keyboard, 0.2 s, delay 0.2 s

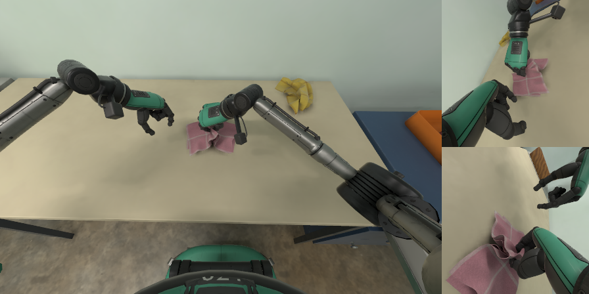R -33 446 398, 1 93 36, -100 0 2, 0, tips 15 40 122, 16 55 123, 7 45 63, -10 43 56, -22 42 51. L -185 372 344, -2 100 -1, -77 -2 -63, 28, tips 15 -17 124, 15 -77 126, 6 -44 74, -10 -40 66, -21 -39 59. Base. Head 0 45. Camera 1253, 0 81 58, 100 0 0

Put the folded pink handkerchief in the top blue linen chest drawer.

R> r12 L> x1
